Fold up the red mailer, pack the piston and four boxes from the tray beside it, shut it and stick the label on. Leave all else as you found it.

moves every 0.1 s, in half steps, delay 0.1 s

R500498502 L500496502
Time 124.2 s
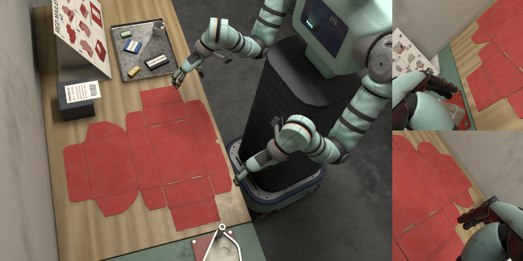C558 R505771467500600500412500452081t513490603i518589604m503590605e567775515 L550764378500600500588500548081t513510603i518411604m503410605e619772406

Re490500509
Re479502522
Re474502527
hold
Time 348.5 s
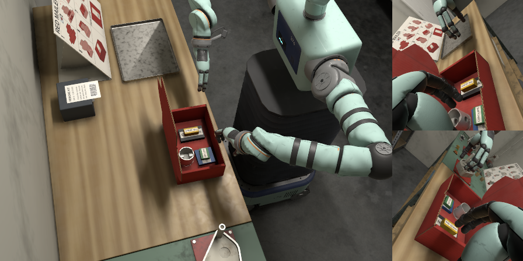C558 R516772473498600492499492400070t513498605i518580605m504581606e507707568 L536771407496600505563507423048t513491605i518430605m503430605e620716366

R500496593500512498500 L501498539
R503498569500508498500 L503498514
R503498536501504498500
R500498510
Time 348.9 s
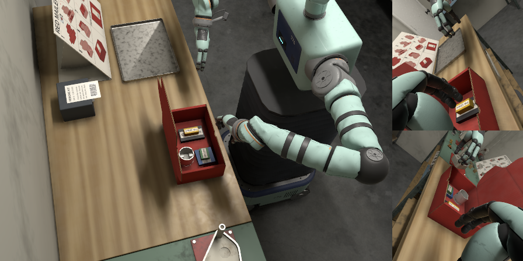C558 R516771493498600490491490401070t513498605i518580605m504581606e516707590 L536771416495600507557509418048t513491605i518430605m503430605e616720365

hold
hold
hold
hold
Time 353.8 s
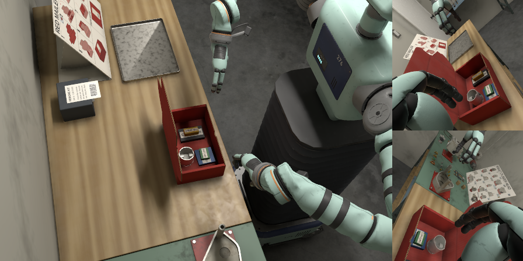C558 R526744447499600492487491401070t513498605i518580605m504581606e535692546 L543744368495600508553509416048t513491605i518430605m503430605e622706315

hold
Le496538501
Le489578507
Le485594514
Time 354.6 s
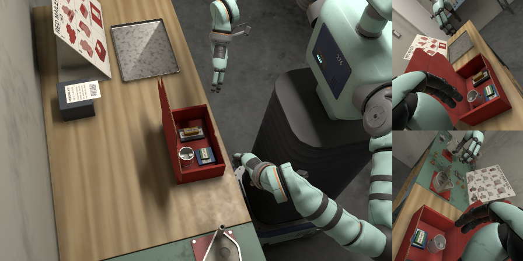C558 R526744447499600491487491401070t513498605i518580605m504581606e535692547 L543744369495600508553509416048t513491605i518430605m503430605e618730320

Le461576549
Le471548534
hold
hold
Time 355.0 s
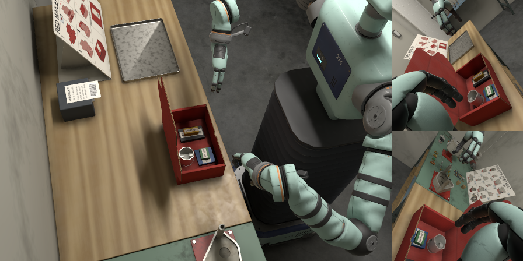C558 R526744448499600491487491401070t513498605i518580605m504581606e535692547 L543744369495600508554509416048t513491605i518430605m503430605e611746329

hold
Re499516502
Re496546501
Re496574501
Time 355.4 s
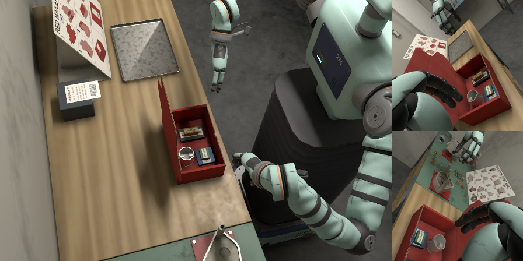C558 R526744448499600491487491401070t513498605i518580605m504581606e535693547 L543744369495600508553509416048t513491605i518430605m503430605e611746329

R502498501e498586499
Re500596492
Re502598485
R502498500e504598476
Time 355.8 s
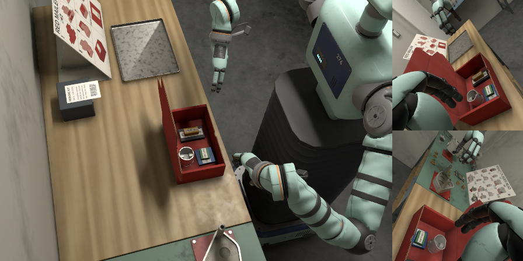C558 R526744448499600491487491401070t513498605i518580605m504581606e535711547 L543744369495600508553509416048t513491605i518430605m503430605e611746329

Re508600467
Re514600455
Re518598446
Re515572453
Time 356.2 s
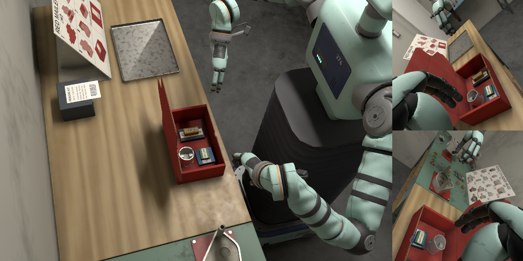C558 R526744448499600491487491401070t513498605i518580605m504581606e537733540 L543744369495600508553509416048t513491605i518430605m503430605e611746329

hold
hold
hold
R482504511494484501500 L480508511506518507500t500506500i500494500m500494501
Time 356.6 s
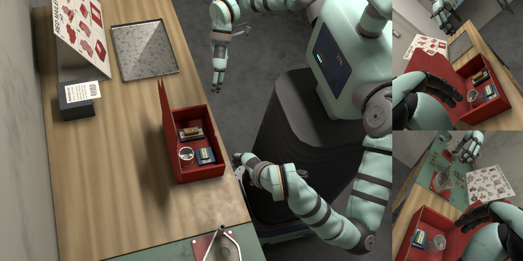C558 R526744447499600491487491401070t513498605i518580605m504581606e539742534 L543744369495600508553509416048t513491605i518430605m503430605e611746329

R461514518486468503500e522536499 L456518521513538511500t500511500i500489500m500489501
R446522524481456505500e525542492 L441526527518548514500t500511500m500490500
R437526528479450505500e515530486 L432530527519554518500
R435526528479448505500e501514479 L431530529519556518500
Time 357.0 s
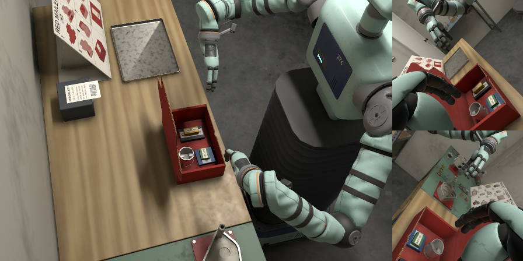C558 R519747450499598482508482402070t513498605i518580605m504581606e543748534 L535748373492598518531520407066t513499605i518421605m503421606e602750336

R436526526479448505500e487500472 L431528529519556518500
R438524525479448507500e475484467 L428528524519552518500
R436524524479450507500e465470459 L422528517516544517500
R430522517483458506500 L417520506509526510500
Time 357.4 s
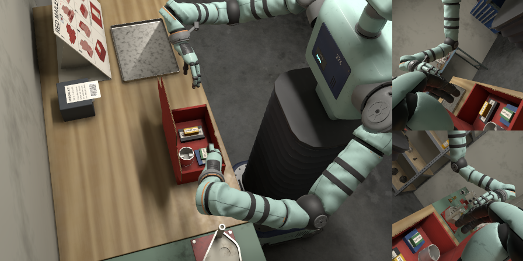C558 R504753456507594466546467418070t513498605i518580605m504581606e540748528 L518755379491592537487536408071t513503605i518419605m503419605e583748347

R423522507487468505500 L422512501501510506500
R429516489493480504500 L449506517
R444508473 L477502532
R474502463 L494498524
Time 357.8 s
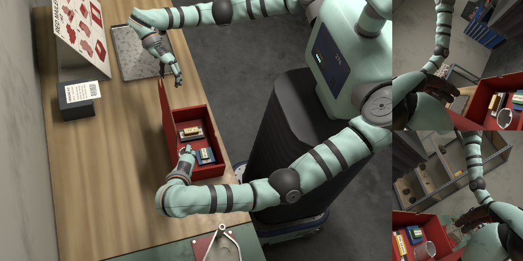C558 R487759457515589457565458437070t513498605i518580605m504581606e530737514 L502760382493590544473540413071t513503605i518419605m503419605e567735358

R503498460
R508496475
hold
hold
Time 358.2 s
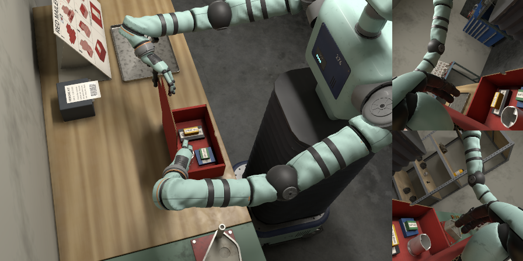C558 R484760449514590458566460436070t513498605i518580605m504581606e528733506 L501760385492590543473539412071t513503605i518419605m503419605e566736359

R502498501
hold
hold
R504496499 L506496499
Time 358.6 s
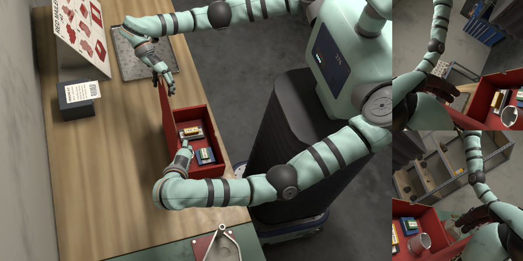C558 R484760449514590458566460436070t513498605i518580605m504581606e528733506 L500760385492590542473539412071t513503605i518419605m503419605e566736359

R506496499 L506496499
L506496499
hold
R502496501
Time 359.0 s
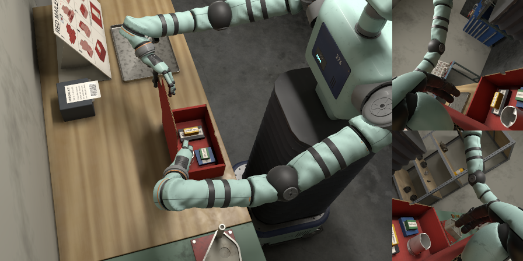C558 R484760449513590458566460436070t513498605i518580605m504581606e528733506 L501760385492590542473539412071t513503605i518419605m503419605e566736359

hold
R506496501500508500500 L505496503502492500500
R508496500499520496500 L509496502503480497500
R511496503497530495500 L511494503505470497500
R515496502495532495500 L514494505505468497500e537552499
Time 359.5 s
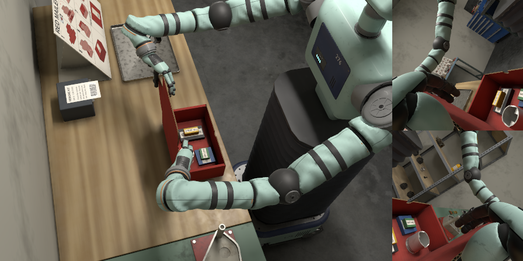C558 R485760449512590458561460431070t513498605i518580605m504581606e530736509 L501760385490590543480540411071t513503605i518419605m503419605e569740358

R515496502495532495500 L514496505505468497500
R513496503496534493500 L512496507508466498500
R515496501496534493500 L512496507508466498500
R516496498495532495500 L512496507505468497500
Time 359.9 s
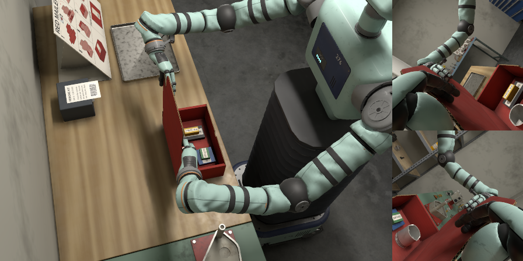C558 R487759449504588453540456420070t512498605i518580605m504581606e536747518 L503759386481588543504544410071t512503605i518419605m504419605e578751357

R516496496495532495500 L513496509505468497500
R516496496495534495500t501500500 L513498511508466498500t501499499m499500500
R517496494495534495500e537538507 L512498514508466498500
R518498491496534493500m498501499 L510496516505468497500t503498500
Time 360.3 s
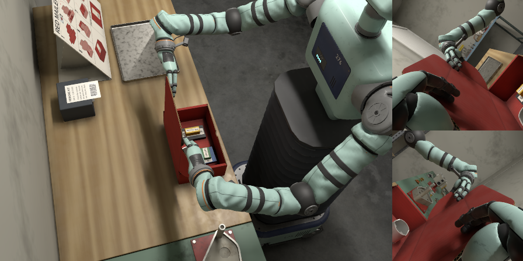C558 R489759448495587451517452414070t512497605i518580605m504580606e544755524 L505759387472587540527548416071t511503604i518419605m504420605e587761359

R518498487496534493500t502501500 L511496518505468497500m499499500e527534533
R517498486497532495500 L510498522507466496500t504497501
R518498481497532495500t503502500 L505498528507466496500t504497501m499498500
R518498473495534495500t504502500m499502500 L502498533505468497500t505497501e527522524
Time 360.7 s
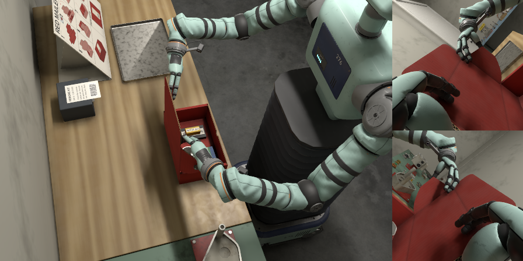C558 R492759446487586451492450414070t511497604i518580605m503580605e552762525 L507759391465586536549550428071t511503604i518419605m503420605e594768366

R519496467495528497500 L499498537504474499500e521514511
R519496458498516499500t505501500m500502500 L496498542504484499500t504497501e510506506
R509492477502498500500 L497492521500500500500t503497501e496492484
R493482520503478503500 L505482478497522503500
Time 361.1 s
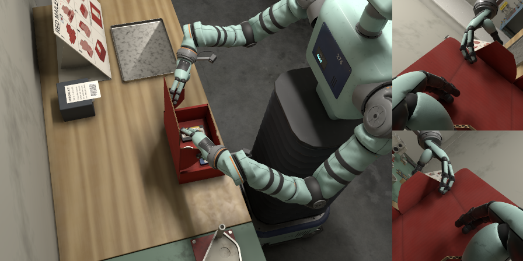C558 R496758439480585452474448419071t511497604i518580605m503581605e558767521 L506759399460586532562551441071t513502604i518419605m503419605e598771369

R484472543503462505500t503502501 L507470455495538503500
R481462540506454507500m501499501e443444520 L504460456493546504500m501501500
R483458531504454507500 L500458465493546506500t500498500
R489464521504460507500t499501500 L500464475495540505500t499500500
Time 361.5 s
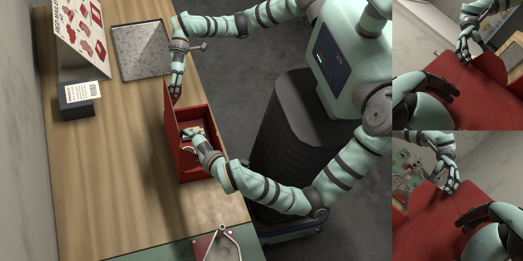C558 R493753445488586451497450413071t515498604i518580605m503582605e549759525 L507753392466587537545549425070t515501605i518419605m503418605e592763357

R495474512503472505500t497499500 L502474485497528503500t498502499
R499486506 L502486493
Lt498502500
R502496501 Lt499501500
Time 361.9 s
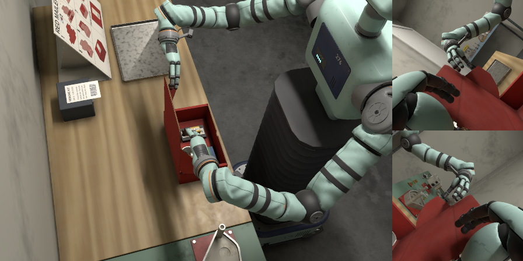C558 R491748448496587451517452414070t514498605i518580605m504581606e542751525 L506748389472587541526548416070t514501604i518419605m504419605e586755351

hold
hold
hold
R500498500 L500498500
